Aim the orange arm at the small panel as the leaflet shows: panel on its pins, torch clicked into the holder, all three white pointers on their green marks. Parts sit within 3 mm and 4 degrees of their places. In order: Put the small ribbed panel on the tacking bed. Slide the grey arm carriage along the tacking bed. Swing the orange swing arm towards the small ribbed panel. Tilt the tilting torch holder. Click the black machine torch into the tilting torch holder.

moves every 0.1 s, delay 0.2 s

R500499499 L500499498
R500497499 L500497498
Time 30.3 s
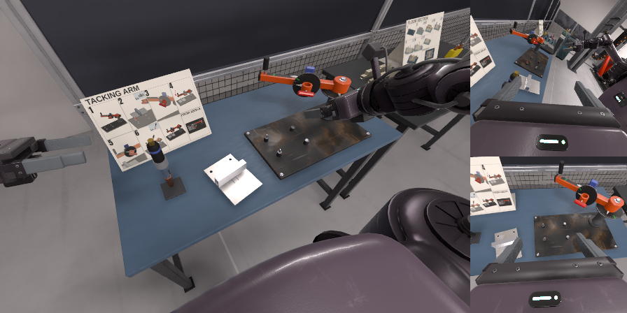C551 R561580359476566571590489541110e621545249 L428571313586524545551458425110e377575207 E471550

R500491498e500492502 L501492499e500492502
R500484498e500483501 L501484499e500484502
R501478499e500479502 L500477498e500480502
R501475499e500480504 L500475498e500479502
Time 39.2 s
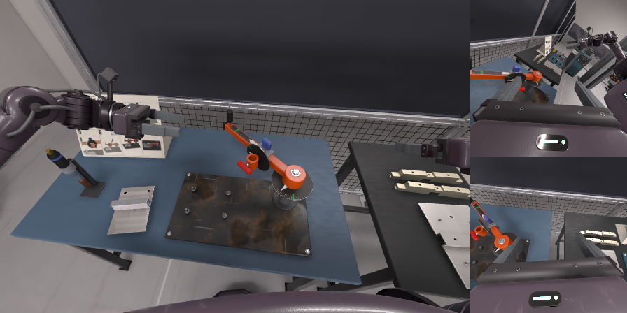C551 R607580323506566575599489502110e619545199 L468581339597523506515457411110e379575260 E495550

L493548509501500503500e505499509
L490552508502500505500e505497509
L484557506502499506500e504497509
L479559503503500507500e505498509
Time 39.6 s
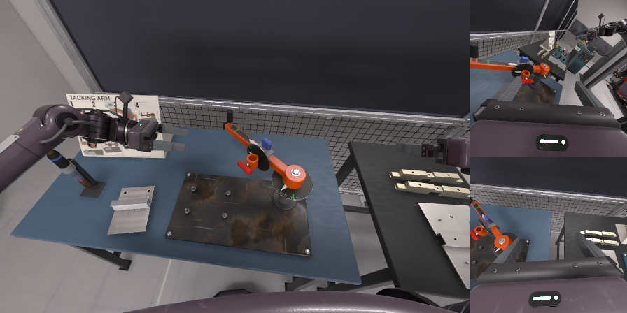C551 R607580323506566575599489502110e619545199 L466600344597526505516458411110e381574264 E495550

L474560500504500509500e504497508
L469559498504500510500e503494509
L463558495505501511500e504494509
L458553493506502512500e504497509
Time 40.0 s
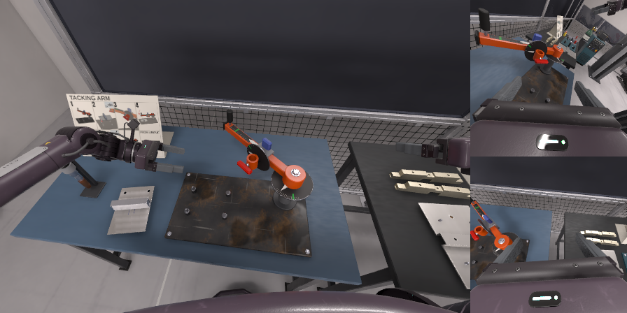C551 R607580323506566575599489502110e619545199 L457626346593536506520464409110e382573267 E495550

L454549492506503514500e504495509
L450544490506504514500e504494509
L448537490506505514500e505493508
L448530490506505514500
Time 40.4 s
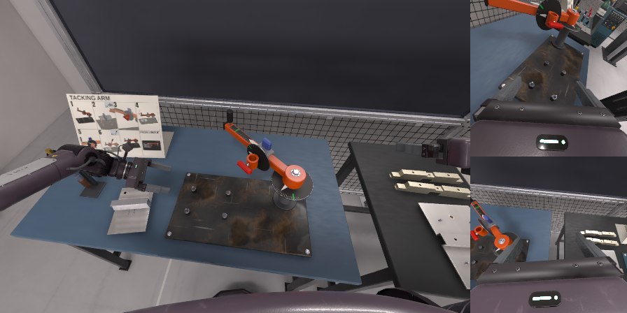C551 R607580323506566575599489502110e619545199 L439651344585552507522476405110e384570271 E495550

L449523490506505513500
L452518490505506512500
L456513492504506512500
L462508494504505510500
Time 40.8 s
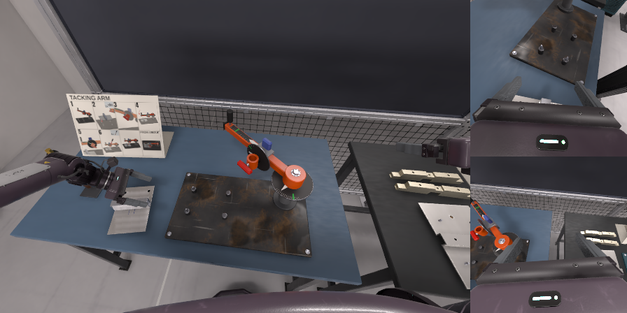C551 R607580323506566575599489502110e619545199 L416665340574567506518490402110e385568273 E495550

L469504494503504508500
L475502495503504506500
L483501497502503505500
L491500498
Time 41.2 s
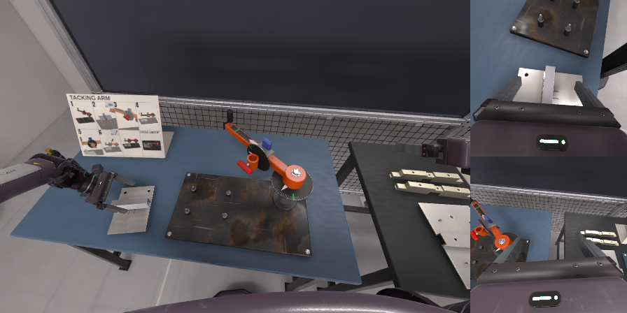C551 R608580323506566575599489502110e619545199 L398670338563577505511498401110e386566274 E495550

hold
hold
hold
hold
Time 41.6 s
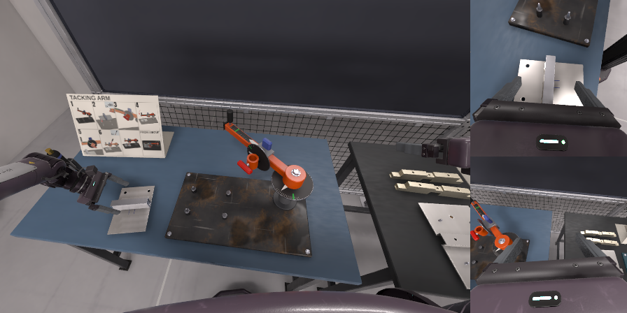C551 R608580323506566575599489502110e619545199 L393670337560580505508500400110e386566275 E495550

hold
L501499497
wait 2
L501500499500500500460
L502505499500500500460
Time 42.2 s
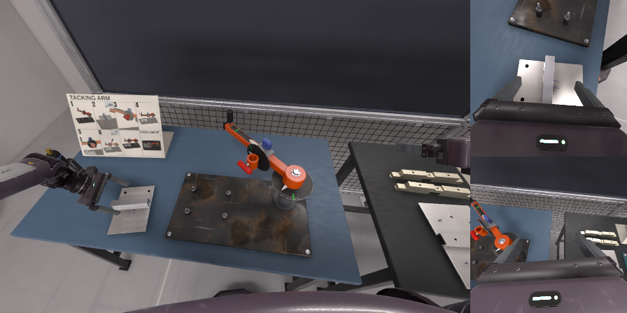C551 R608580323506566575599489502110e619545199 L393670337560580505508500400110e386566274 E495550

L504511499500500500460
L506517499
L508519499501500500460
L507520499501500500460
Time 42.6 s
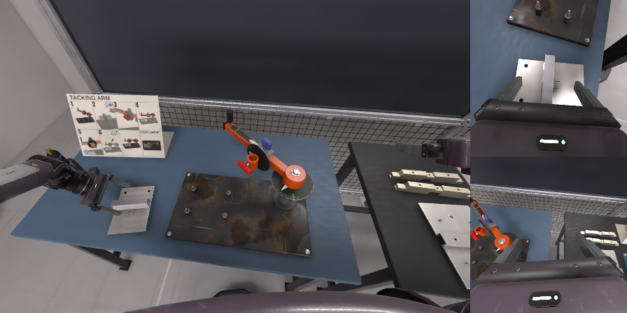C551 R608580323506566575599489502110e619545199 L394673337560580504508499400100e387568275 E495550

L507519499500500500473
L505515498
L504509499
L502504499
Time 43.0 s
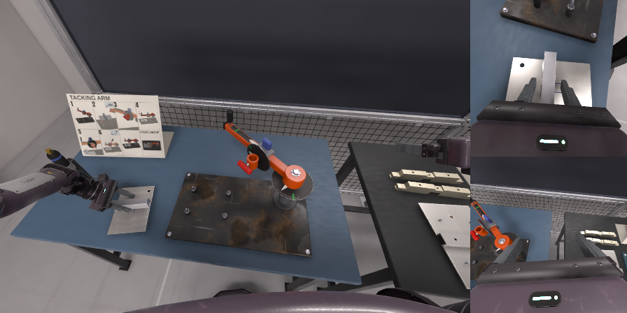C551 R608580323506566575599489502110e619545199 L397682337560580504508500400045e391575277 E495550

hold
hold
L500499498500500500460
L500499499500500500460
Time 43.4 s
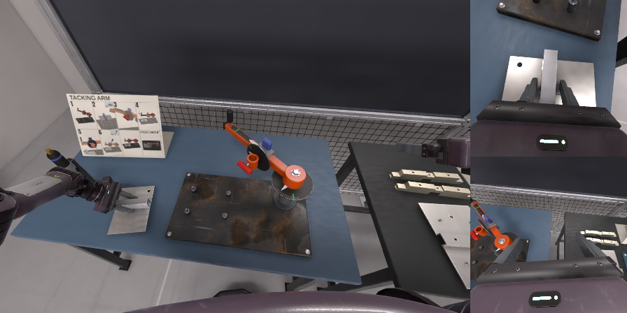C551 R607580323506566575599489502110e619545199 L398685337560580505508500400045e392577277 E495550

L500499499500500500460
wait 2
L500499498501500500465
hold
L501499498500500500500
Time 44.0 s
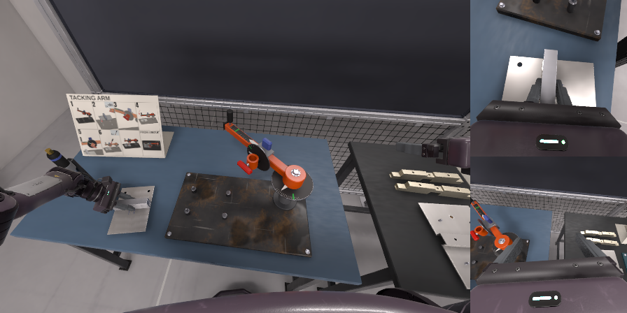C551 R608580323506566575599489502110e619545199 L398685337560580505508500400025e393578277 E495550

hold
hold
hold
hold
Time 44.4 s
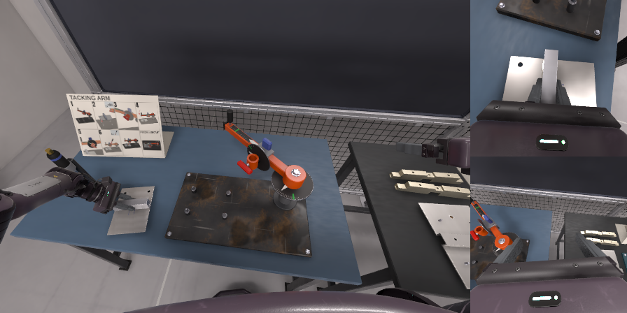C551 R608580323506566575599489502110e619545199 L398685336560580505508500400025e392577277 E495550

L500488500
L500475500
L503463500500498500500
L509459499500495500500
L519467500500490500500
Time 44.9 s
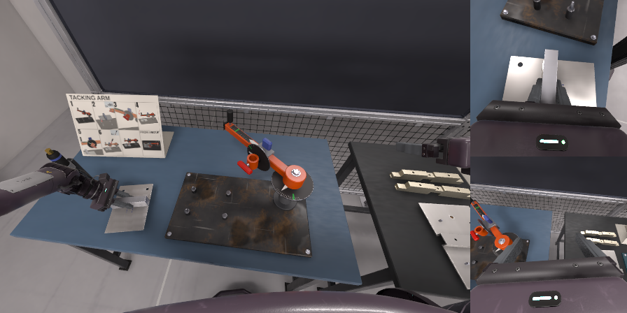C551 R608580323506566575599489502110e619545199 L399678336560580505509500400025e389572275 E495550

L529479501500486499500
L534489502500484499500
L534494503501483500500
L534497503500482500500
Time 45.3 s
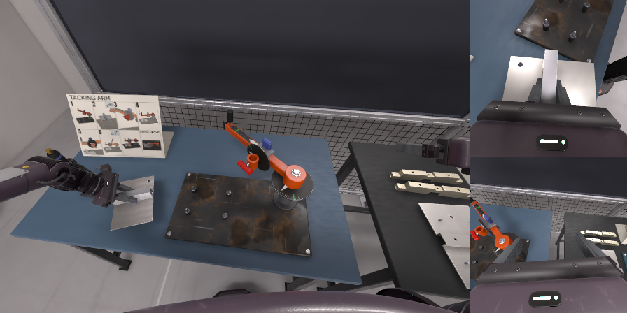C551 R608580323506566575599489502110e619545199 L408667337558580515526500403025e379562266 E495550

L534497502500482499500
L534496501501483499500e497502493
L533496501501483500500
L533496502500483500500
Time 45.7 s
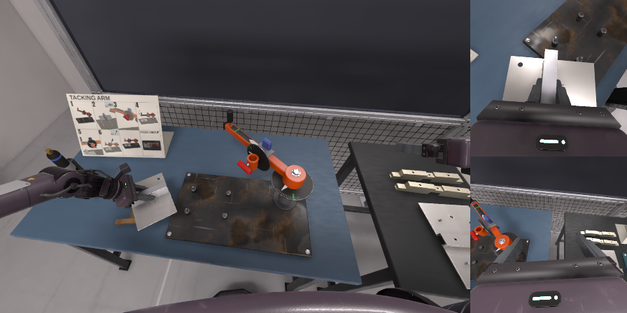C551 R608580323506566575599489502110e619545199 L423666339551580531552500414025e375563258 E495550

L533497501500483499500
L533497501500483499500
L533497501500483500500
L533497501500483500500
